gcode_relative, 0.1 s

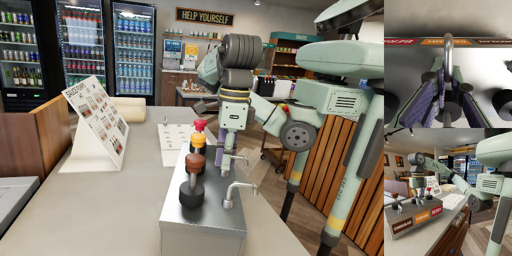R 512 242 160, -1 4 -100, 7 100 4, 7. Base. Camera 607 688 397, -2 -94 -34, -100 -1 8

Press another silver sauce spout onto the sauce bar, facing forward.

G91 G1 X0.0 Y0.0 Z0.0 A0.0 B0.0 C0.0 S0.4
